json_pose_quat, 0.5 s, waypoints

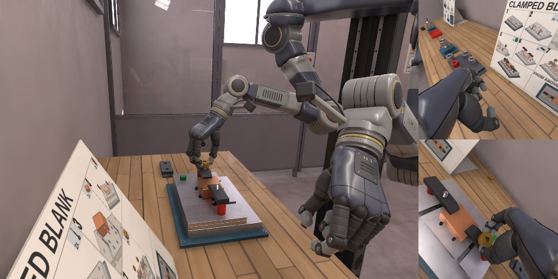R 394 -207 934, 0 0 -100, 100 -9 0, 24, tips 15 27 124, 24 66 125, 6 67 125, -10 43 56, -22 42 51. L 560 223 986, 30 -30 -91, -70 -71 0, 22, tips 17 -21 106, 17 -72 108, 6 -44 74, -10 -41 66, -21 -39 59. Base. Camera 871 383 1212, -62 -74 -27, -77 63 3
{"right": {"position": [0.394, -0.207, 0.934], "rotation": [0.002, -0.739, -0.674, -0.002], "gripper": 0.024, "thumb": [0.015, 0.027, 0.124], "index": [0.024, 0.066, 0.125], "middle": [0.006, 0.067, 0.125], "ring": [-0.010, 0.043, 0.056], "little": [-0.022, 0.042, 0.051]}, "left": {"position": [0.560, 0.223, 0.986], "rotation": [0.084, 0.903, -0.371, 0.201], "gripper": 0.022, "thumb": [0.017, -0.021, 0.106], "index": [0.017, -0.072, 0.108], "middle": [0.006, -0.044, 0.074], "ring": [-0.010, -0.041, 0.066], "little": [-0.021, -0.039, 0.059]}, "base": [0.000, 0.000, 0.000]}

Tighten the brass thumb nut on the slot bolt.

{"right": {"rotation": [-0.002, -0.954, -0.299, 0.000], "gripper": 0.010, "thumb": [0.017, 0.044, 0.120], "index": [0.023, 0.057, 0.123], "middle": [0.006, 0.059, 0.122], "ring": [-0.010, 0.044, 0.056]}, "left": {"rotation": [0.080, 0.903, -0.372, 0.198], "index": [0.016, -0.072, 0.108], "little": [-0.021, -0.040, 0.059]}}
